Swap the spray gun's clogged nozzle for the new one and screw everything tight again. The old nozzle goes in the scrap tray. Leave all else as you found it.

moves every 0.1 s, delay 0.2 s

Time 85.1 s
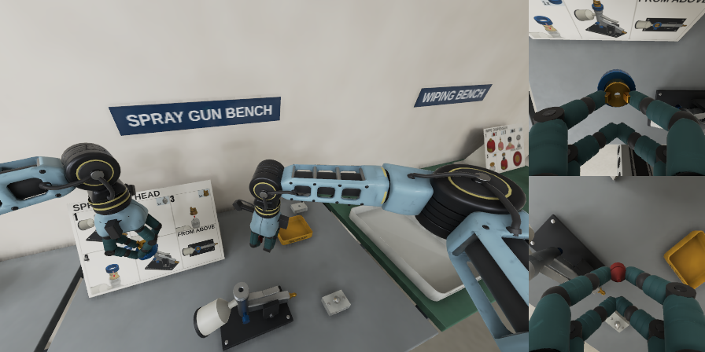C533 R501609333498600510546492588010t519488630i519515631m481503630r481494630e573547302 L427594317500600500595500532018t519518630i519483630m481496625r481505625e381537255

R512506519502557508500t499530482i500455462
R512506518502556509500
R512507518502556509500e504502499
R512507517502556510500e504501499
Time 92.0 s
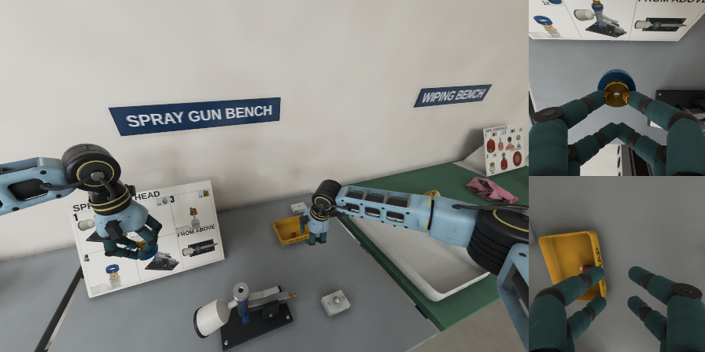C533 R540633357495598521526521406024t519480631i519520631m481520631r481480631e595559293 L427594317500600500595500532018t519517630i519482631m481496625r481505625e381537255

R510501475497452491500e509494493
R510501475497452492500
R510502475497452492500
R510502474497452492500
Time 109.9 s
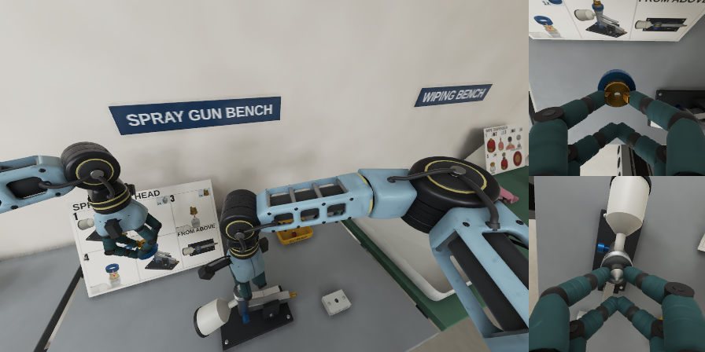C533 R489612307500600500449500586011t518487630i519514631m481505630r481496630e565544302 L427594317500600500595500532018t519517630i519483630m481496625r481505625e381536255

R499499488500572501500e495488497
R497499488500572501500e493490498
R495499489500572501500e490489497
R493499490499572500500e488489497
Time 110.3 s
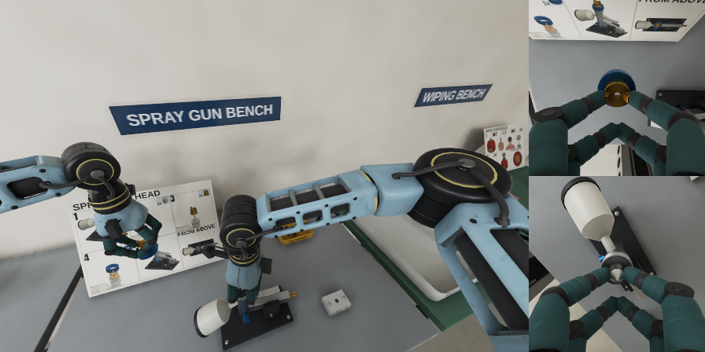C533 R490613303500600500533500594010t518487630i519514631m481505630r481496630e565540301 L427594317500600500595500532018t519517630i519483630m481496625r481505625e381536255

R492499492499573501500
R491499494500573501500
R490499496500572501500
R490499498500572500500
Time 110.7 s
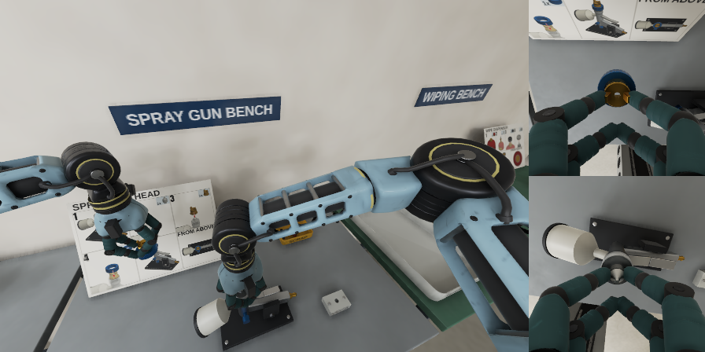C533 R487612300500600500592500539010t518487630i519514631m481505630r481496630e561536300 L427594317500600500595500532018t519517630i519483630m481496625r481505625e381536255

R490499501500572501500e484488495
R491499503500572501500
R492499505500572501500
R494499507500572501500
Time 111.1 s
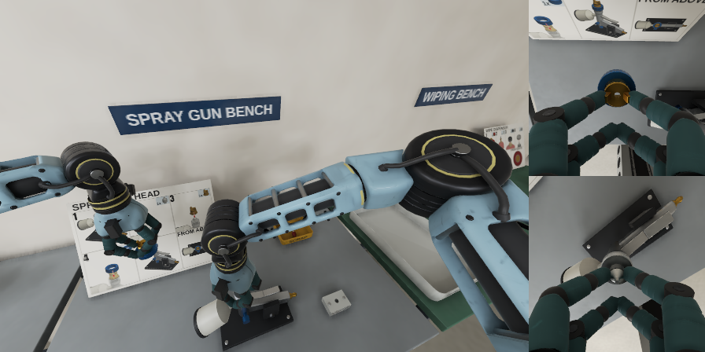C533 R484612300500600500595500468010t518487630i519514631m481505630r481496630e556532299 L427594317500600500595500532018t519517630i519483630m481496625r481505625e381536255

R496499508500572500500
R498499509500573500500
R500499509501573500500e490485491
R502499509501573501500e491484490
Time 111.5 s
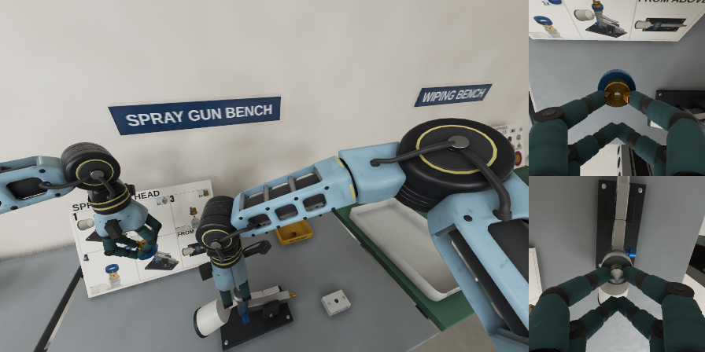C533 R481613303500600500531500405010t518487630i519513631m481505630r481496630e552529297 L427594317500600500595500532018t519517630i519483630m481496625r481505625e381536255

R504499509501572501500
R506499508501570501500
R505499506500553500500
R503499503500531500500
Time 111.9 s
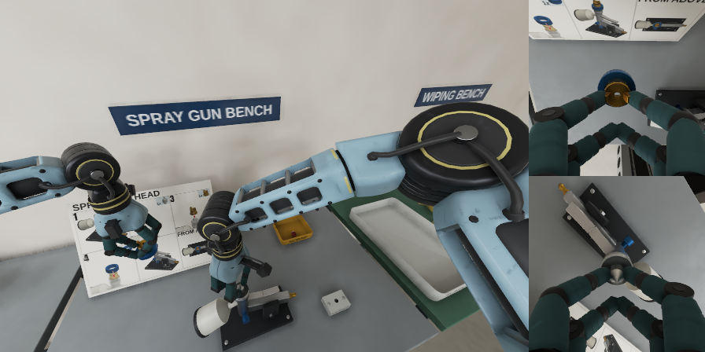C533 R481613307500600500451500413010t518487630i519513631m481505630r481496630e549524294 L427594317500600500595500532018t519517630i519483630m481496625r481505625e381536255

R501499501500513500500
hold
hold
hold
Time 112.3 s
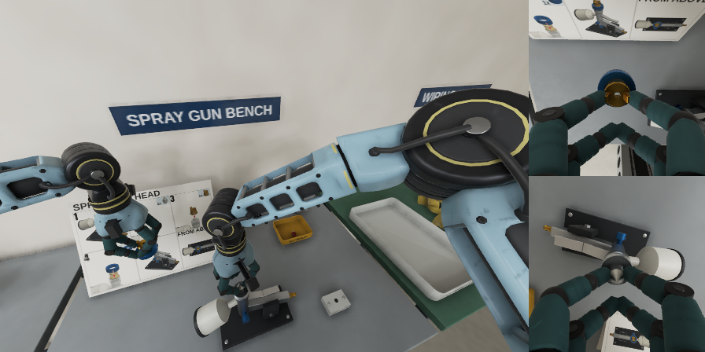C533 R483613308500600500416500445010t518487630i519513631m481505630r481496630e548521293 L427594317500600500595500532018t519517630i519483630m481496625r481505625e381536256

R501500499500500500500
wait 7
R500499499500498500500t500524487i500461472m500465472r500535471
R499499499501494500500t500510496i500483492m500485492r500515491
R498499498501486500500t500499500i500501500m500501500r500499500
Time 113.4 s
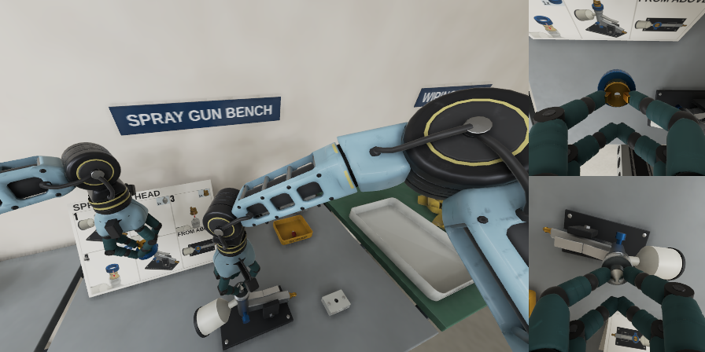C533 R483613308500600499416500446010t518487630i519513631m481505630r481496630e549521292 L427594317500600500595500532018t519517630i519483630m481496625r481505625e381536256

R497499497501475500500t500497500i500503500m500503500r500497500
R496499494500457500500t500496500i500505500m500504500r500496500
R495499492500441500500t500493500i500506500m500511500r500488500
R497499489500431500500t500493501i500504500r500488501
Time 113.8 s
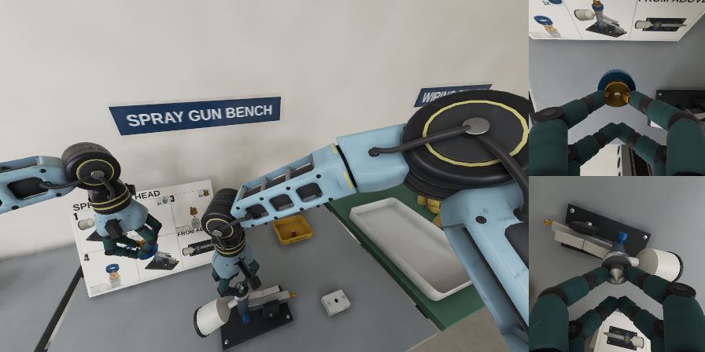C533 R482613308500600500424500435015t519484630i519516631m481508630r481494631e548522293 L427594317500600500595500532018t519517630i519483630m481496625r481505625e381536256

R499499488500427500500t500498501i500501500m500509501 Li499545463
R501499486500425500500t500502501r500495500 Li499545463
R503499487500425500500t500503500 Li499545463
R506499488500425500500m500501500 Li499545463
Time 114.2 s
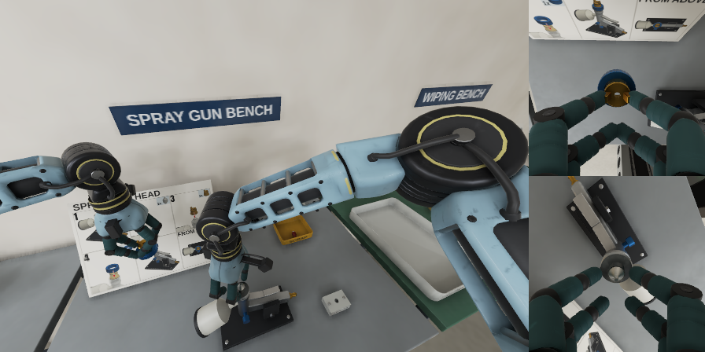C533 R481612305500600500485500401027t519477631i519520631m481518631r481483631e551526296 L427594317500600500595500532018t519517630i519483630m481496625r481505625e381536255

R508500489500425500500 Li499545463
R510500491500425500500e512512506 Li499545463
R511500493500425500500e513510505 Li499545463
R512499496500425500500 Li499545463
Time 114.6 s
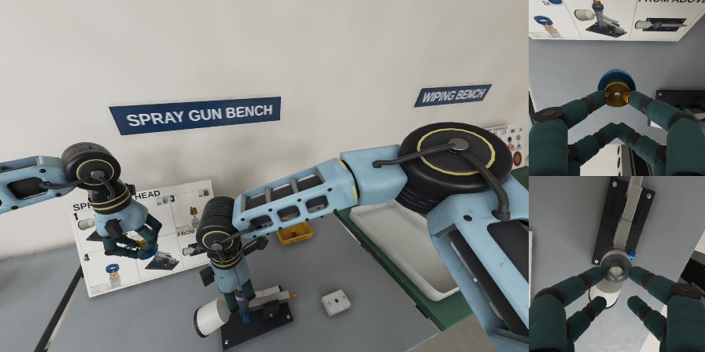C533 R482612301500600500566500425024t519480631i519520631m481520631r481480631e554531299 L427594317500600500595500532018t519517630i519483630m481496625r481505625e381536256

R513500498500424500500 Li499545463
R513500500500424500500 Li499545463
R513500503500425500500 Li499545463
R511500505500425500500 Li499545463
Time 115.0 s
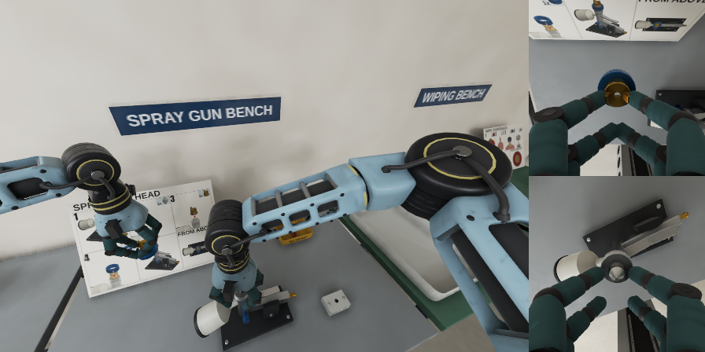C533 R485612300500600500600500501024t519480631i519520631m481520631r481480631e559535300 L427594317500600500595500532018t519517630i519483630m481496625r481505625e381536256

R510500507501425500500e510510502 Li499545463
R507500509501425500500 Li499545463
R506499510501425500500 Li499545463
R503499510500425499500 Li499545463
